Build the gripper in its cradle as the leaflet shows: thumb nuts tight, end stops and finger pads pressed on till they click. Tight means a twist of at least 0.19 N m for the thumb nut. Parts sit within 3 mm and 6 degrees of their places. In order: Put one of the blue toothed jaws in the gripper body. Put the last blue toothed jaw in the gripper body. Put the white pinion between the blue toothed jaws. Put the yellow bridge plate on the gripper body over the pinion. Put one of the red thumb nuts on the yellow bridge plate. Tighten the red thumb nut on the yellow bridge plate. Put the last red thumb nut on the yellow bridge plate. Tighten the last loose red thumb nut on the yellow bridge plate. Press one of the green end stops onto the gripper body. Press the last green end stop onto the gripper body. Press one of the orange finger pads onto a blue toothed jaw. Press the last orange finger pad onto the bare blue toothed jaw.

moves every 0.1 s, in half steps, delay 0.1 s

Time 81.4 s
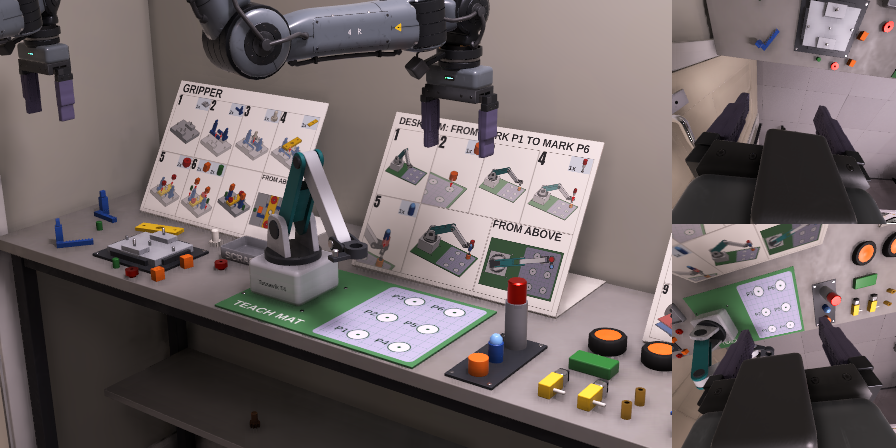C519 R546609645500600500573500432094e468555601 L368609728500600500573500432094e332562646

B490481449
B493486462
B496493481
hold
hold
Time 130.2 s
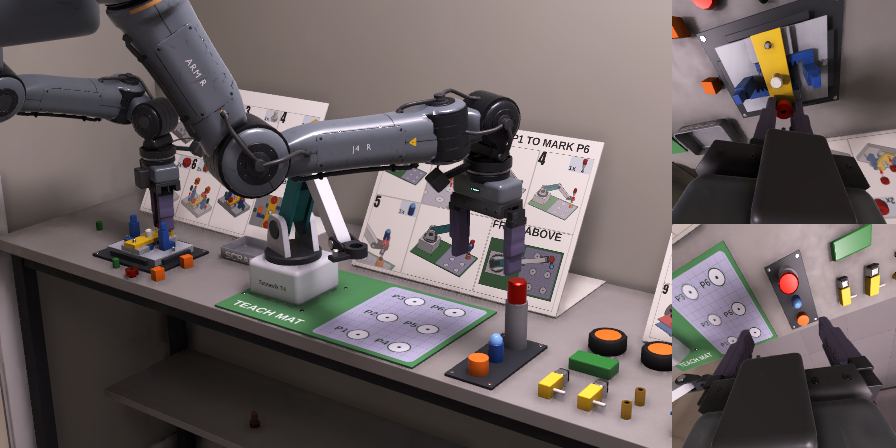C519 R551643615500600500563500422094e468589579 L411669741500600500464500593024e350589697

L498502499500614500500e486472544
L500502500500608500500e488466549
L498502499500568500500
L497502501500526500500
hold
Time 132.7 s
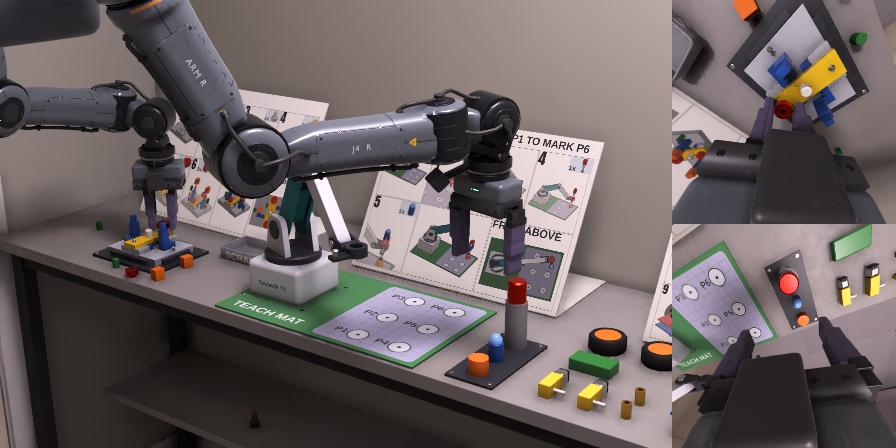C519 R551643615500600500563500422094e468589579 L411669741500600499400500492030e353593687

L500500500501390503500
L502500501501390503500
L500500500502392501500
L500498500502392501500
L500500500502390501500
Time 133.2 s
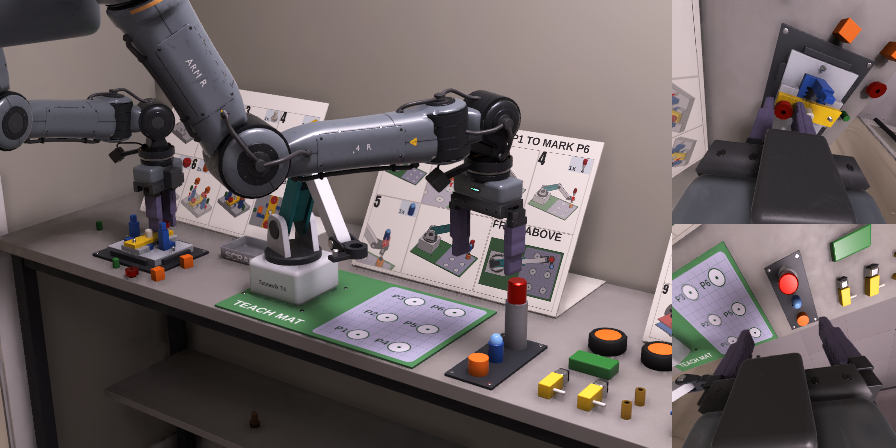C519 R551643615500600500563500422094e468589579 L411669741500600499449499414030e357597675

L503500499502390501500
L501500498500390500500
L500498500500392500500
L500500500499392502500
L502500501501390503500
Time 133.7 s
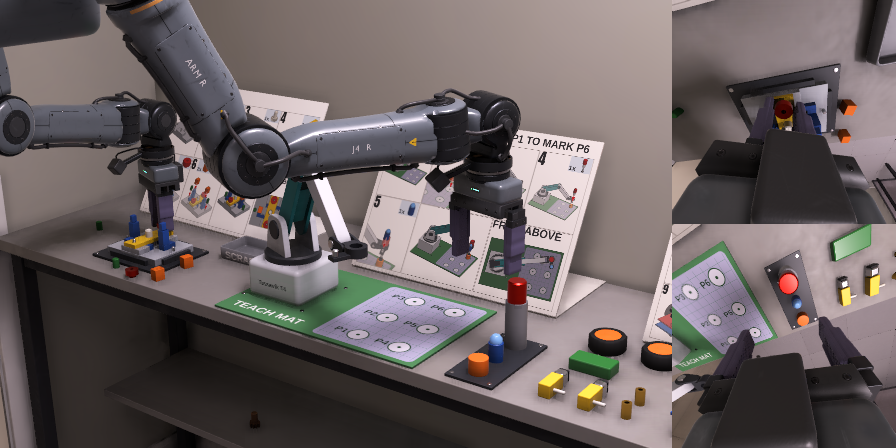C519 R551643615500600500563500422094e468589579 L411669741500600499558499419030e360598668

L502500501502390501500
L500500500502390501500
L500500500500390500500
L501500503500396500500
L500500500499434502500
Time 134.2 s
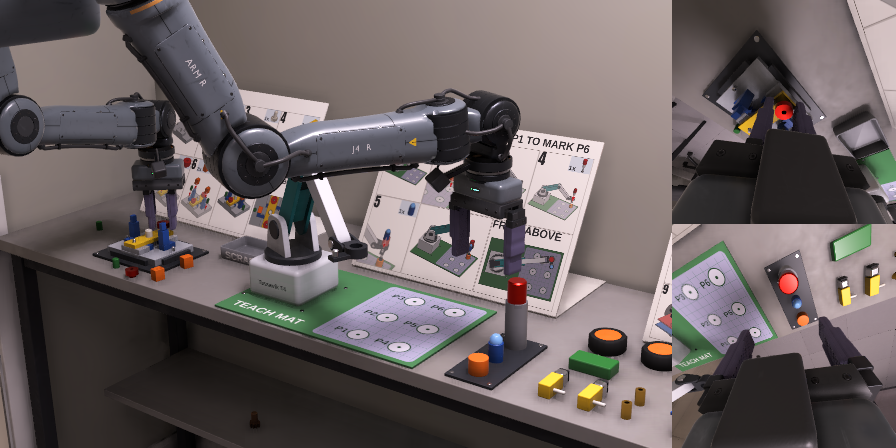C519 R551643615500600500563500422094e468589579 L411669741501600500599499511030e364597666

L500498500499476502500
hold
hold
L500502500500502500485
hold
L500500500
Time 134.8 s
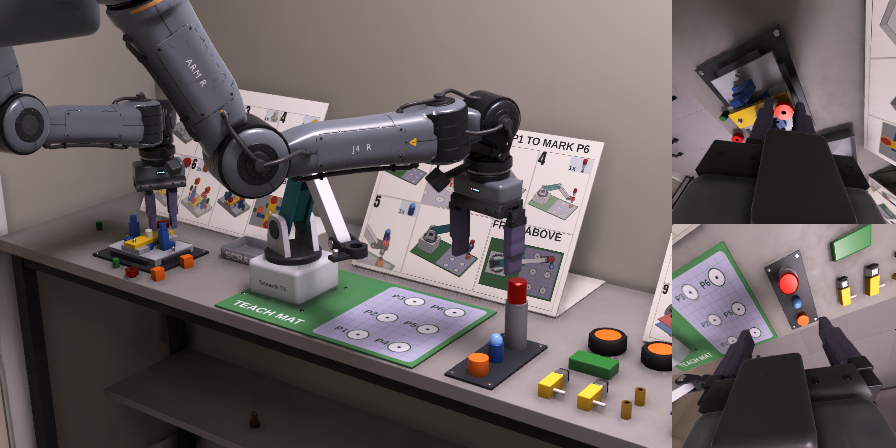C519 R551643615500600500563500422094e468589579 L411669741500600499595500531030e366597667

hold
hold
hold
L500500500500504500500
L500500500500542500500
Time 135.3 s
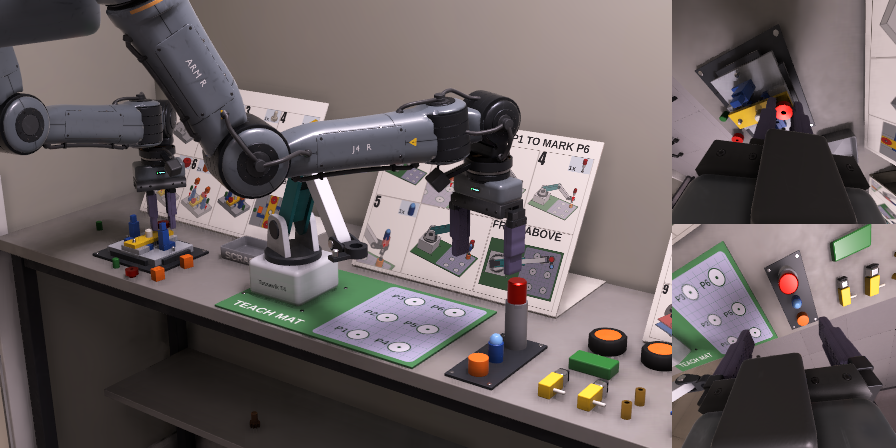C519 R551643615500600500563500422094e468589579 L411669741500600499595500530024e366597667

L500500500500586500500
L500500500501606498500
L500500500501610498500
L500500500500612500500
L500500500500612500500
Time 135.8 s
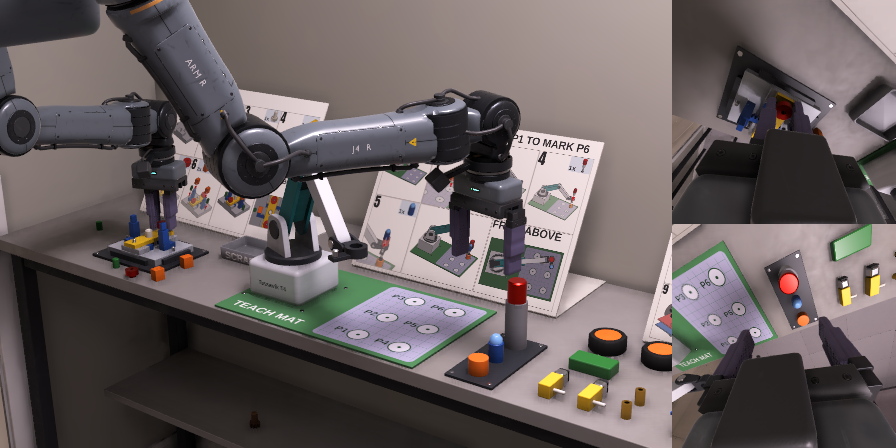C519 R551643615500600500563500422094e468589579 L411669741500600500591500458024e362598667

L500500500500612500500
L500500500500612500500
L500500500500612500500
L500500500500612500500
L500500500500612500500
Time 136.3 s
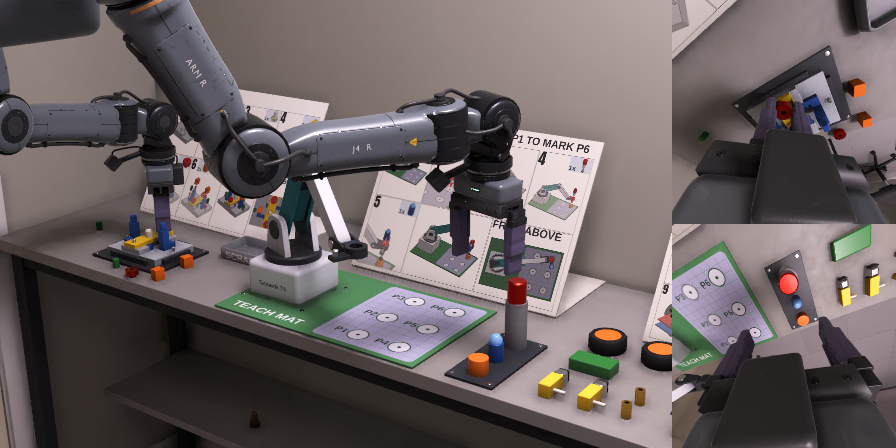C519 R551643615500600500563500422094e468589579 L411669741500600500508500400024e358597671

L500500500500612500500
L500500500500612500500
L500500500498610499500
L500500500498610499500
L500500500500612500500
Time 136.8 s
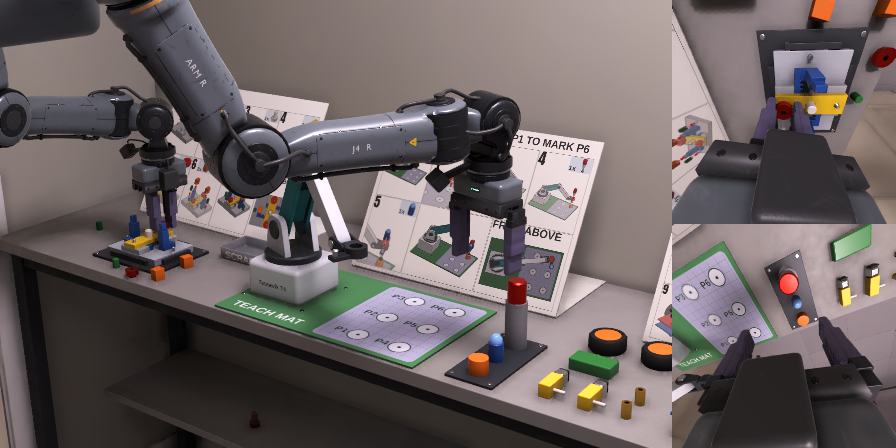C519 R551643615500600500563500422094e468589579 L411669741500600500417500445024e356596680

L499500502500612500500
L499500502500610500500e476478555
L499500502500610500500
L500500500500610500500e480474552
L498500499500610500500
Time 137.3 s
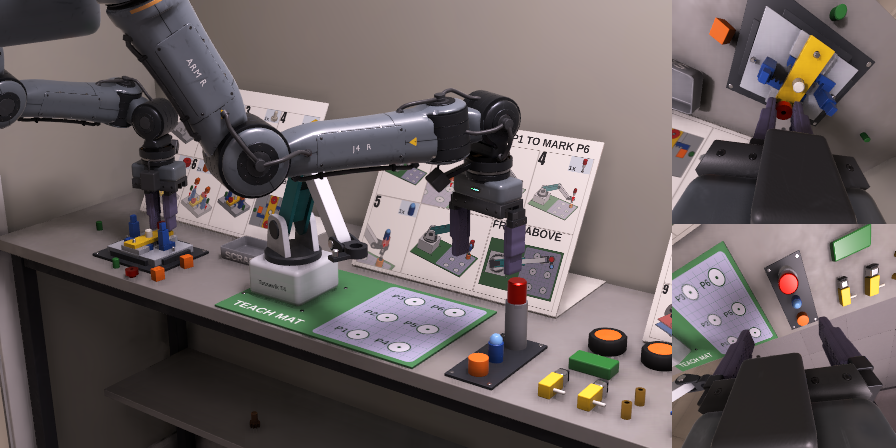C519 R551643615500600500563500422094e468589579 L411669741500600500407500536024e350590695

L498500499498610499500e484472548
L497500501498610499500
L499500502498612499500e490474539
L499500502500612500500
L500500500500604500500
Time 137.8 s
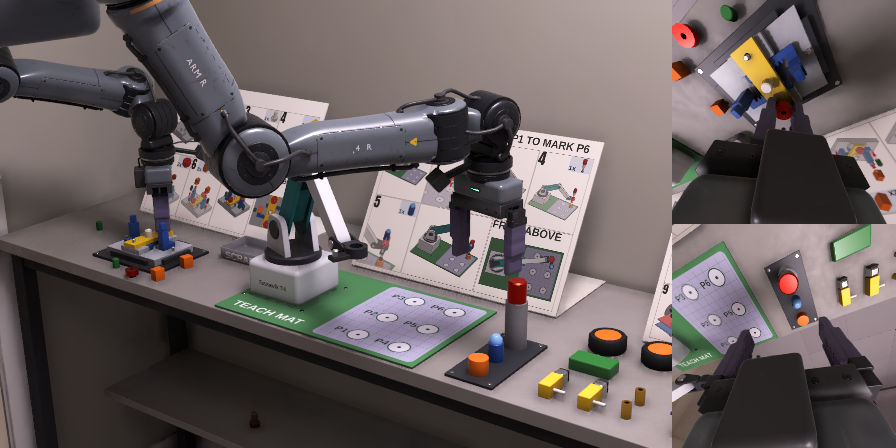C519 R551643615500600500563500422094e468589579 L411669741500600500496500600024e346583708

L498500499500566500500
L498500499500526500500
hold
hold
L498500499500498500514
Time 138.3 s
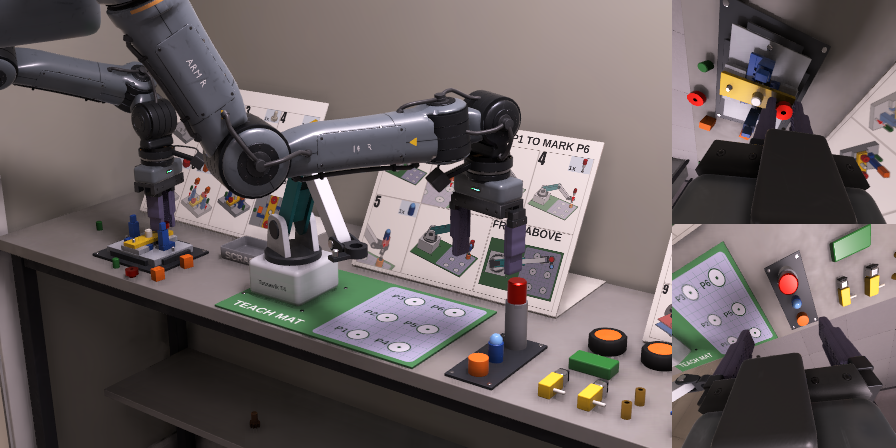C519 R551643615500600500563500422094e468589579 L411669741500600500547500588024e345579713

L498500499500498500506
hold
hold
L502500501500494500500
L504500502500456500500e503502497
L502500501500414500500
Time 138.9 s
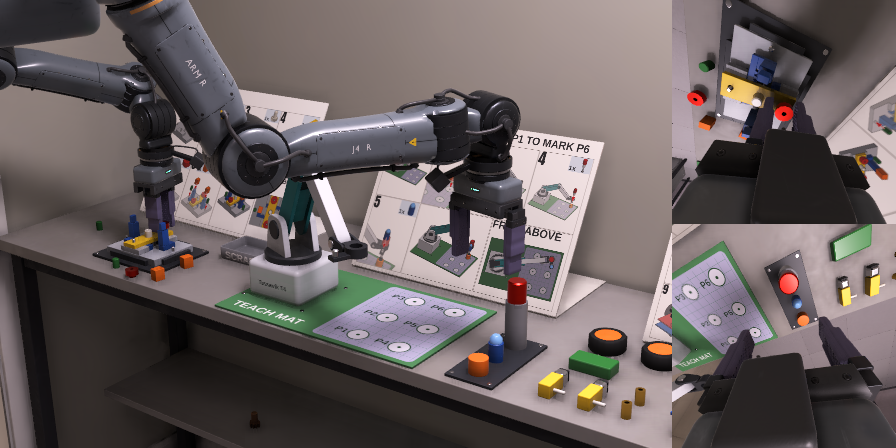C519 R551643615500600500563500422094e468589579 L411670741500600500541500591030e345579713

L500500500500394500500
L501500498500390500500
L501500498500390500500e508528460
L500500500502390501500e513534449
L500502500502388501500e517534446
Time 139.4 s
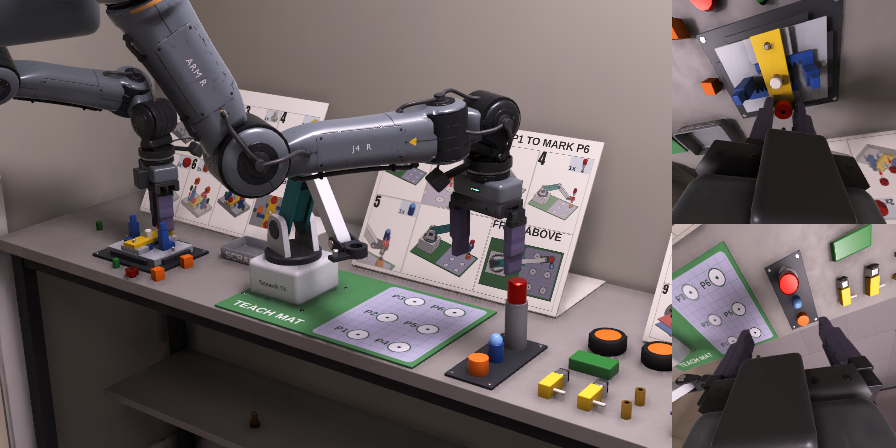C519 R551643615500600500563500422094e468589579 L411669741500600499445501583030e346584706

L500502500500388500500
L500500500500390500500e520528448
L500500500502390501500
L501500498501390503500
L500500500500390500500e523520442
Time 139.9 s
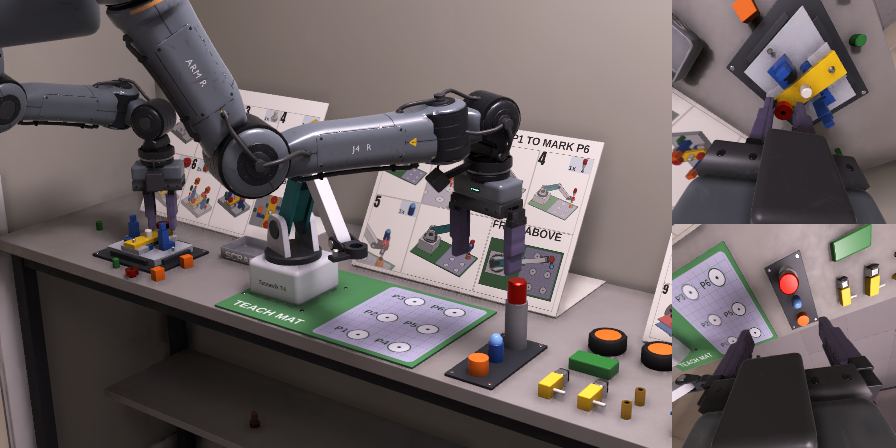C519 R551643615500600500563500422094e468589579 L411670741500600500400500492030e351592691

L502500501500390500500
L498500499502390501500
L500500500502392501500
L500500500502392501500
L502498501502390501500
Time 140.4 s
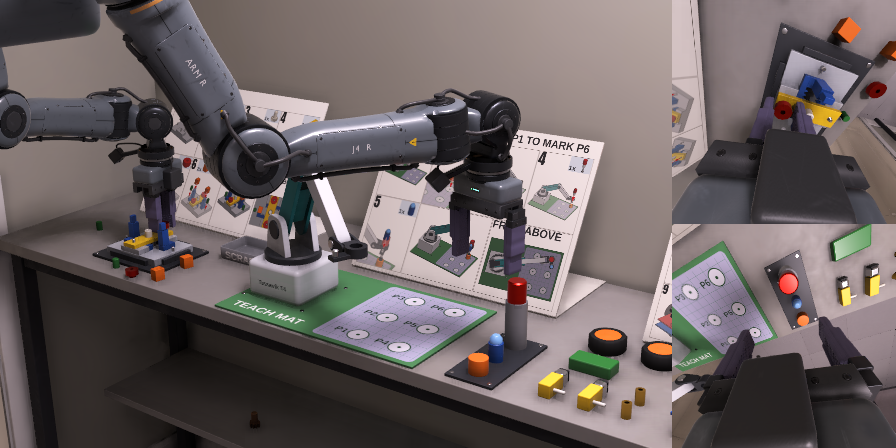C519 R551643615500600500563500422094e468589579 L411670741500600500458500409030e356596677

L502500501500390500500
L500500500500390500500
L500500500502390501500
L500500500502392501500
L500500500500392500500
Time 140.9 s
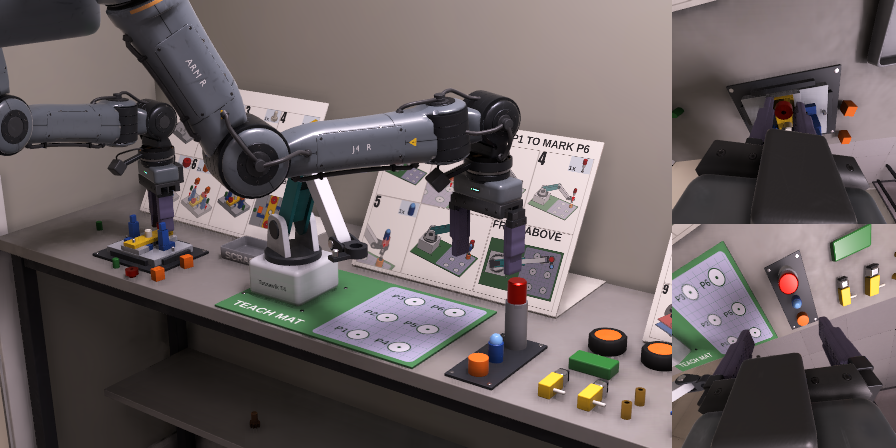C519 R551643615500600500563500422094e468589579 L411670741500600500559500419030e359597669

L502500501500390500500
L502500501500390500500
L500500500500390500500
L500500500501396503500
L500500500501434503500
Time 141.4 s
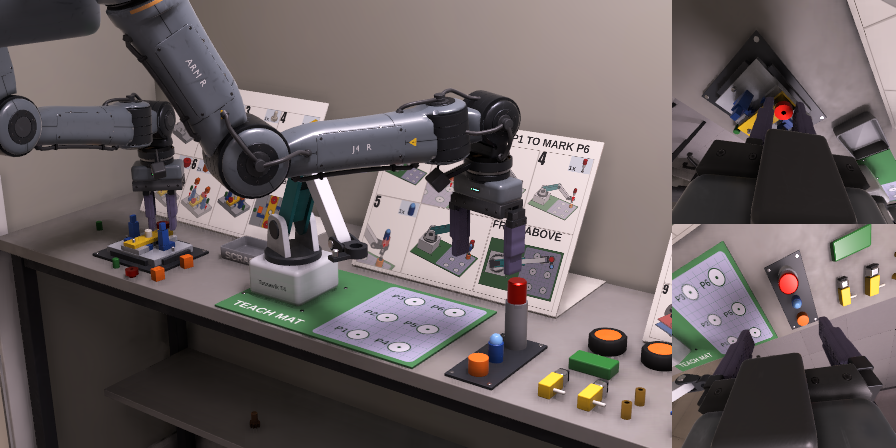C519 R551643615500600500563500422094e468589579 L411670741501600500599499511030e363597666

L500500500500476500500
hold
hold
L499500502500502500485
hold
hold
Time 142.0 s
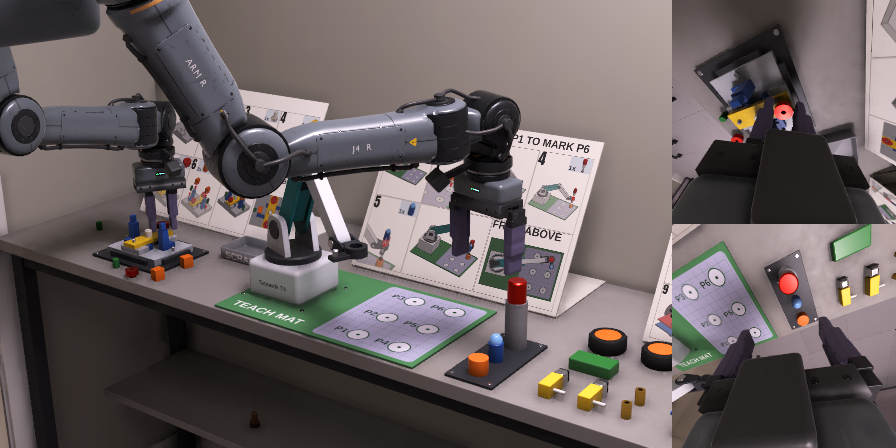C519 R551643615500600500563500422094e468589579 L411670741500600500595500530030e365597666

hold
hold
hold
L500500500500504500500
L500500500500542500500
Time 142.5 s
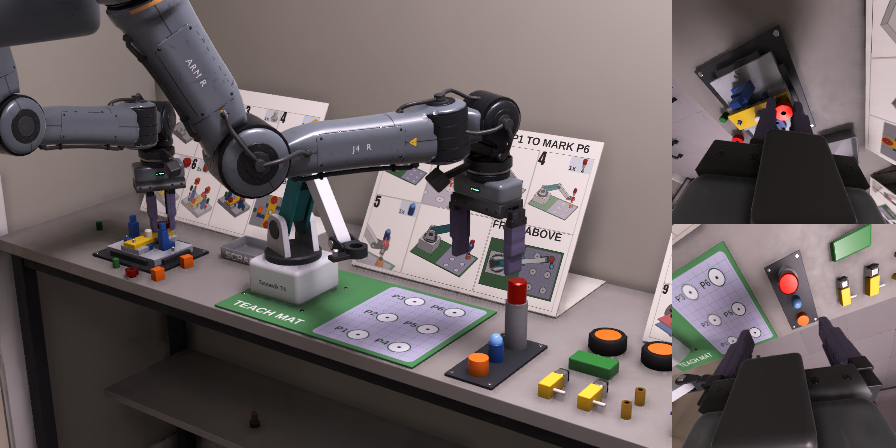C519 R551643615500600500563500422094e468589579 L411670741500600500595500530024e365597666

L500500500500588500500
L500500500500608500500
L500500500500612500500
L500500500500614500500
L499500502500614500500
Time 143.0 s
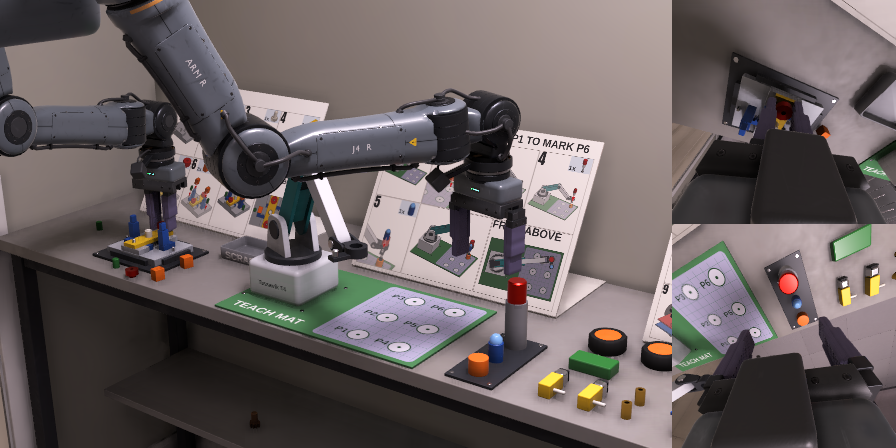C519 R551643615500600500563500422094e468589579 L411670741500600500585500447024e361598667

L499500502500614500500
L499500502500614500500
L499500502500612500500
L499500502500612500500
L499500502500614500500
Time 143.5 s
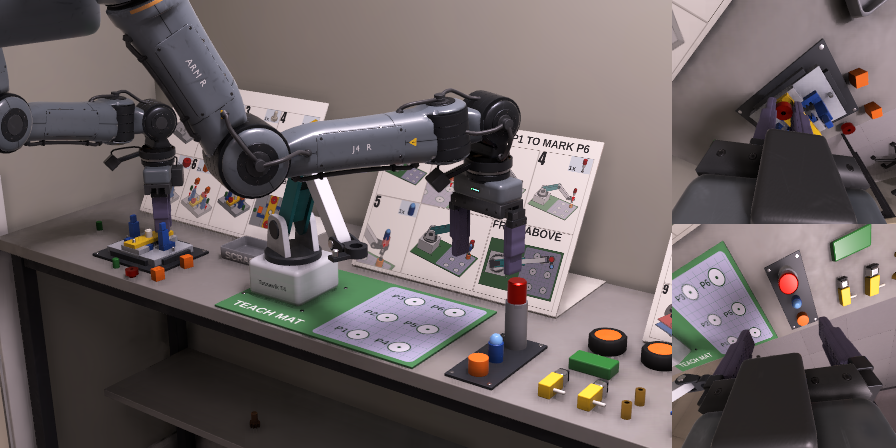C519 R551643615500600500563500422094e468589579 L411670741500600500504500400023e358597672

L499500502500614500500
L499500502500614500500
L499500502500612500500
L499500502500612500500
L499500502500614500500e477480553
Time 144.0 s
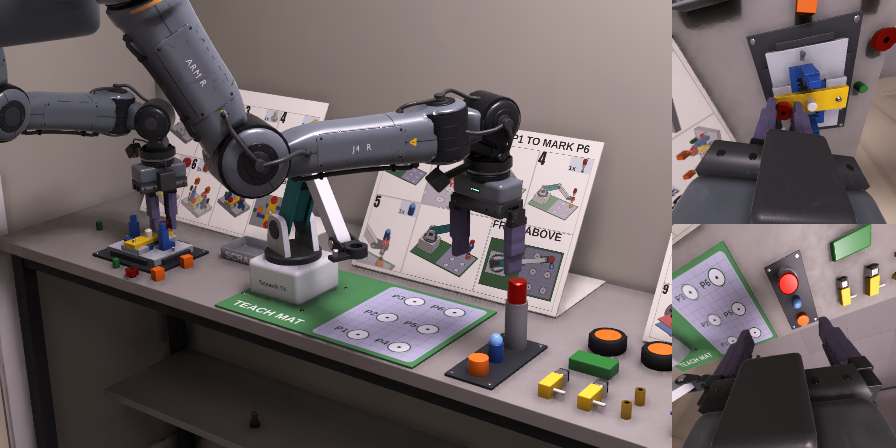C519 R551643615500600500563500422094e468589579 L411670741500600500409500459023e354595684

L499500502500614500500
L499500502500612500500
L499500502500612500500e477474553
L499500502500614500500
L500500500500614500500
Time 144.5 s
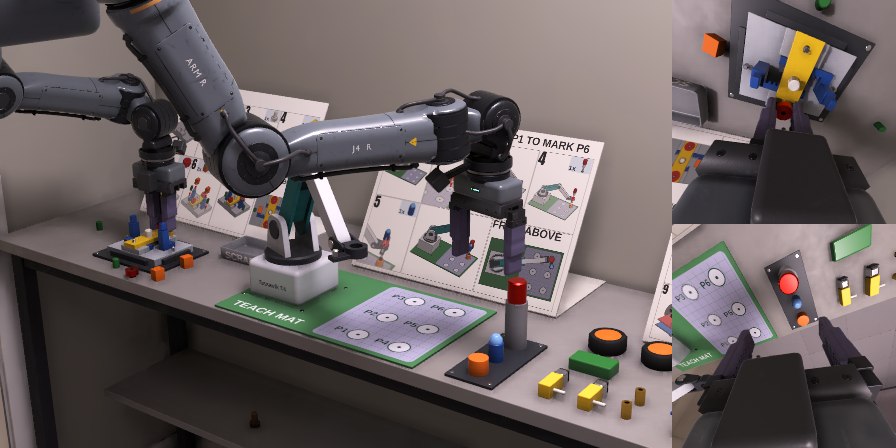C519 R551643615500600500563500422094e468589579 L411670741500600500420500561023e349588699

L500500500500612500500e486472542
L500500500500612500500
L498500499500612500500e493474536
L498500499500612500500
L498500499500608500500
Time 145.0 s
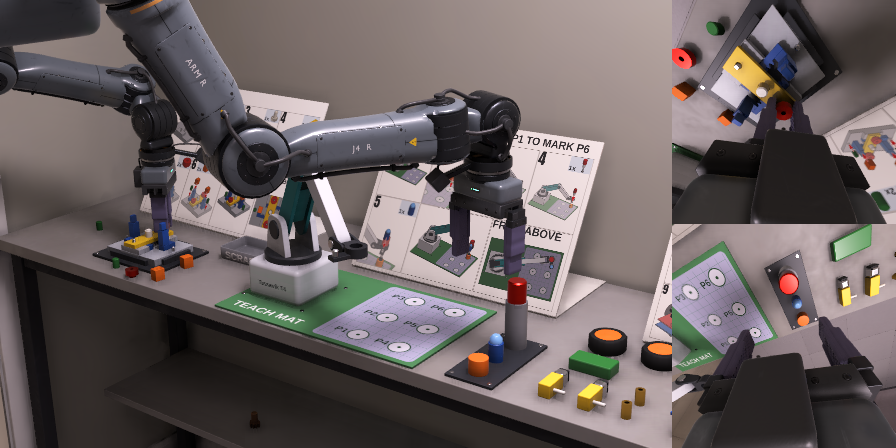C519 R551643615500600500563500422094e468589579 L411670741500600500516500599023e345580711

L498500499500570500500
L498500499499526502500
hold
hold
L498500499500498500515
L498500499500498500507
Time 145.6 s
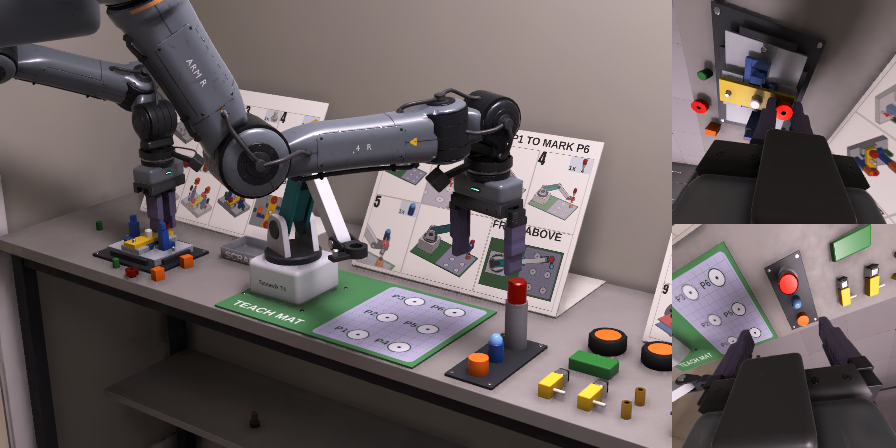C519 R551643615500600500563500422094e468589579 L411670741500600500555500583023e345576716

hold
hold
hold
hold
L501500503500496500500
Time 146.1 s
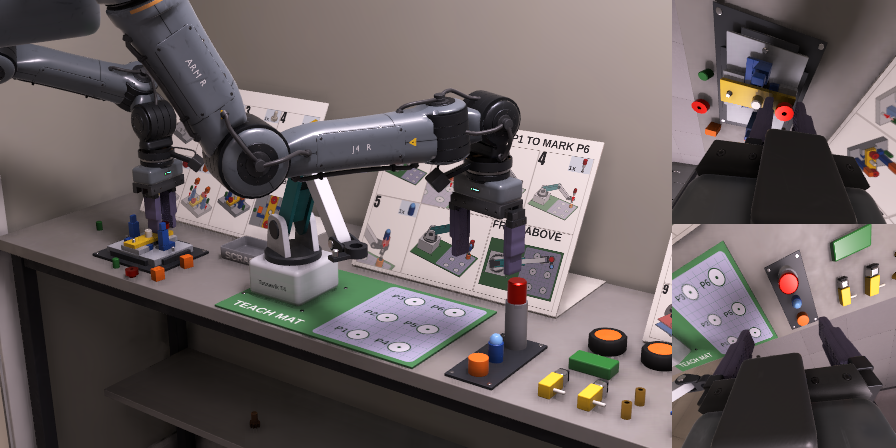C519 R551643615500600500563500422094e468589579 L411670741500600500555500584030e345576715

L502500501500458500500
L500500500500414500500
L501500498500394500500
L500500500500390500500
L500500500500390500500
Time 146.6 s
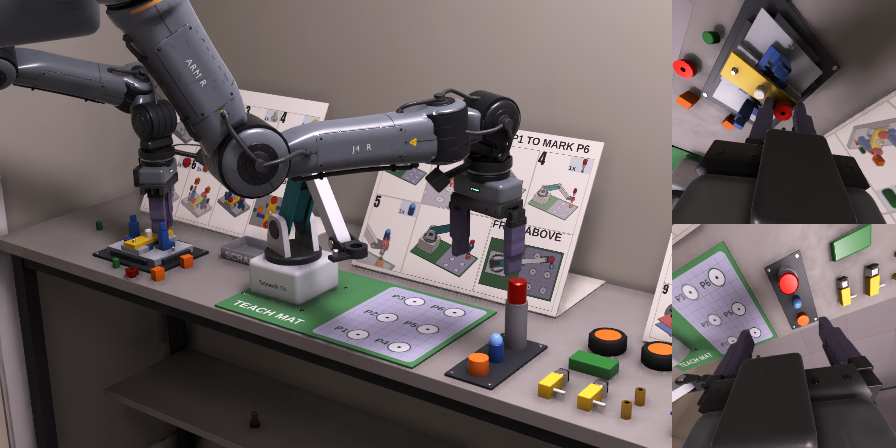C519 R551643615500600500563500422094e468589579 L411670741500600500504500600030e345579712

L500500500502390501500
L500500500502390501500e509528458
L501500498500390500500e515534445
L501502498500388500500
L500502500502390501500e518530447
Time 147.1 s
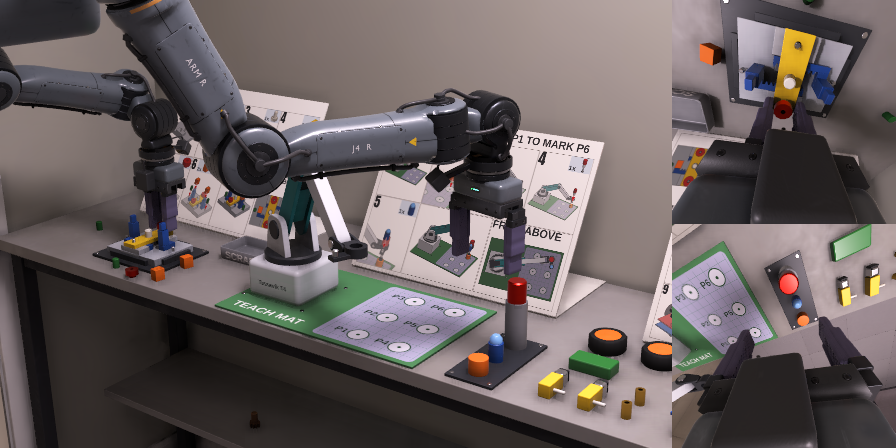C519 R551643615500600500563500422094e468589579 L411670741500600500415500553030e348587701

L499500502502390501500
L500500500500390500500
L500500500500390500500
L502500501502390501500
L501500498502390501500
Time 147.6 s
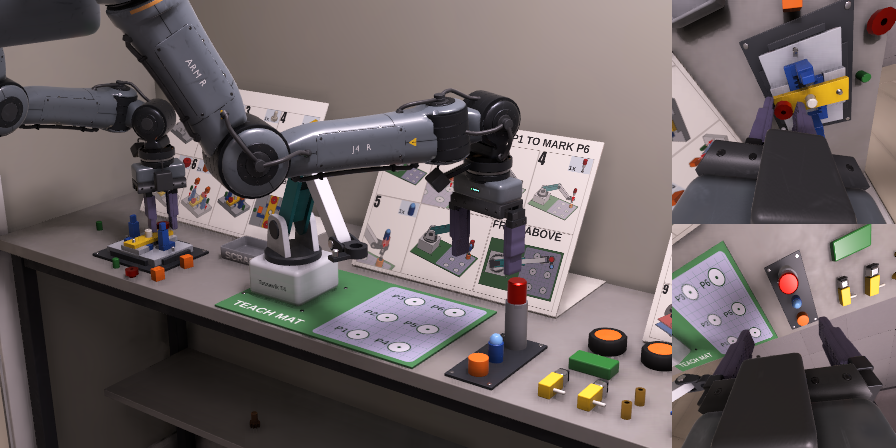C519 R551643615500600500563500422094e468589579 L411670741500600500413500451030e353594687

L500500500502392501500
L500500500500392500500
L500500500500390500500
L502500501502390501500
L500500500502390501500
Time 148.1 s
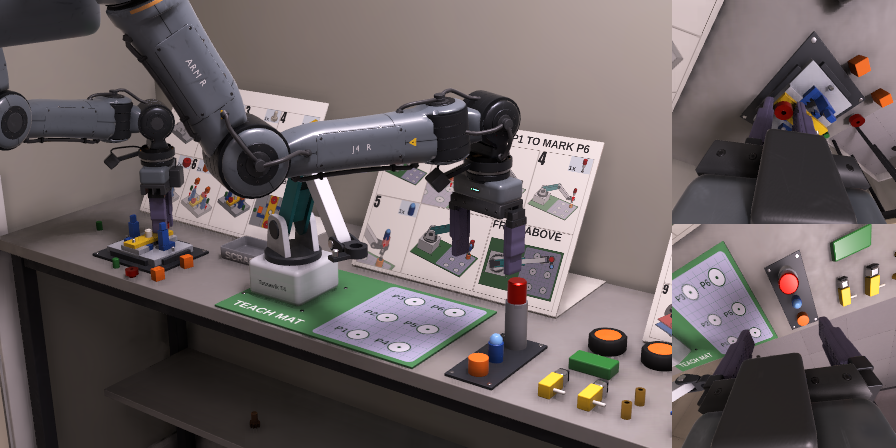C519 R551643615500600500563500422094e468589579 L411670741500600499489499401030e357597675

L500498500502390501500
L500500500500390500500
L502500501500392500500
L502500501502392501500
L500500500502392501500
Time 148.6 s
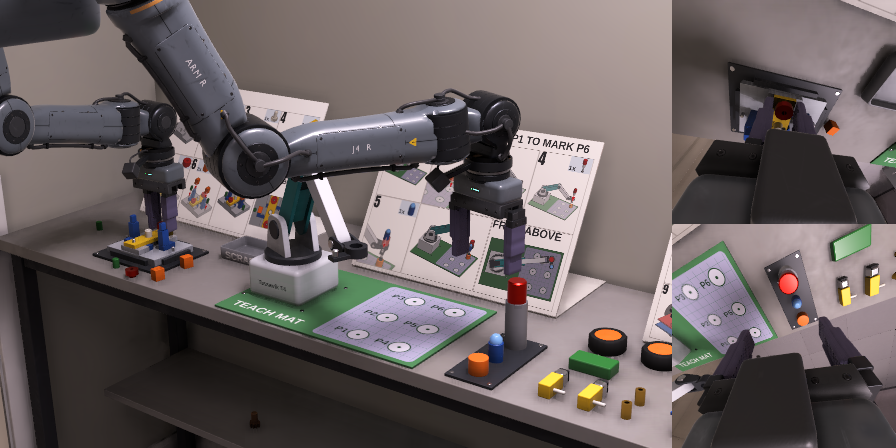C519 R551643615500600500563500422094e468589579 L411670741500600499587499451030e360598668

L500500500500396500500
L500500500500432500500
L500500500502476501500
hold
hold
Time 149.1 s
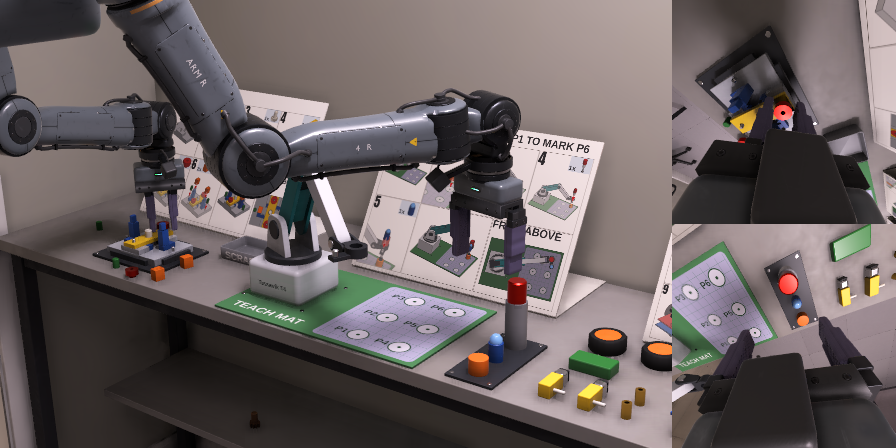C519 R551643615500600500563500422094e468589579 L411670741500600500598500521030e363597666

L499500502500500500484
hold
hold
hold
L500500500500506500500
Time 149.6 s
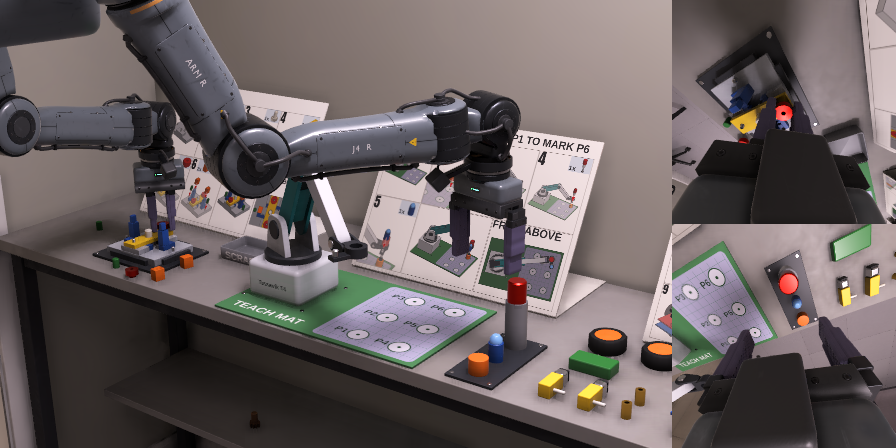C519 R551643615500600500563500422094e468589579 L411670741500600501598500521024e363597667

L500500500499544502500
L500500500499586502500
L500500500500606500500
L500500500500610500500
L498500499500612500500
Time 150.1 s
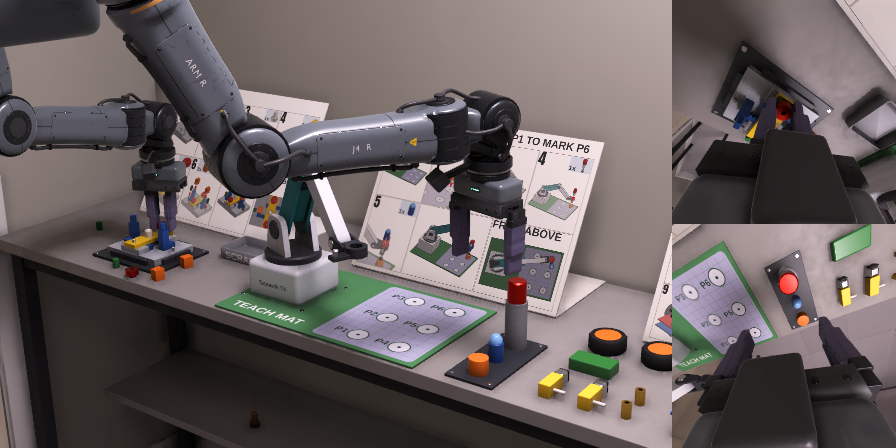C519 R551643615500600500563500422094e468589579 L411670741500600500595500468023e360598668

L498500499500612500500
L497500501499612502500
L497500501499612502500
L499500502500610500500
L499500502500610500500
